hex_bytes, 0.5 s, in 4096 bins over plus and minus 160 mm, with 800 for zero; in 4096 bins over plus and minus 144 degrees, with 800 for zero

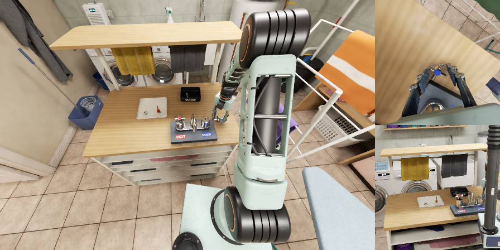R 201 618 519, 0 100 0, 79 0 -61, 56. Camera 645, 0 80 60, 100 0 0

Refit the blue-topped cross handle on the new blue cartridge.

8067FB7FD800800800E11
